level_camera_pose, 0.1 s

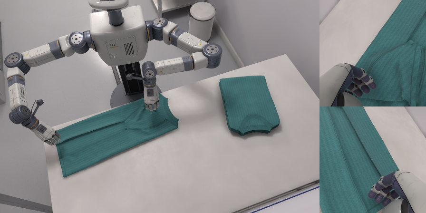R -617 1248 490, -9 99 9, 85 12 -51, 42, tips 15 19 124, 21 75 125, 4 75 125, -13 76 122, -28 78 110. L -105 1224 670, -2 97 23, -4 -23 97, 54, tips 15 -12 124, 21 -82 125, 4 -82 125, -13 -83 121, -27 -84 109. Base. Camera 1333, -3 89 46, 100 4 0
R346812372491599509585512449042t500500500i500500500m500500500r500500500l500500500 L474806418498597523496477597054t500500500i500500500m500500500r500500500l500500500 B500500500

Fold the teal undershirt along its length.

R346812373492599508588511454042l500501500 L476804410499598518499482598054
